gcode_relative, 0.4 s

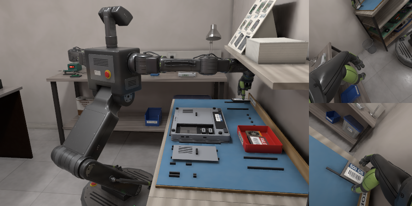R 504 -573 52, -1 0 -100, 87 50 -1, 76, tips 15 1 124, 24 92 126, 6 92 125, -10 40 66, -21 39 60. L 442 348 82, 0 1 -100, -35 94 1, 14, tips 15 -32 124, 24 -62 125, 6 -61 125, -10 -40 66, -21 -39 60. Base. Camera -946 -1061 485, 74 59 -31, 62 -79 -3

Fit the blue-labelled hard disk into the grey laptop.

T1 G91 G1 X1.9 Y3.0 Z-15.8 A-3.0 B3.8 C-0.5 S76.4
T2 G91 G1 X0.0 Y0.2 Z-0.1 A0.0 B0.0 C0.0 S14.5
